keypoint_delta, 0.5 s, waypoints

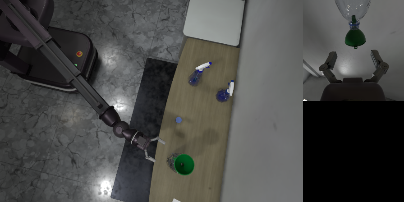R 40 847 -1, 86 -7 -50, 50 0 87, 70. Camera 1177, 0 97 25, 100 0 0

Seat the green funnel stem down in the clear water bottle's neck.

done
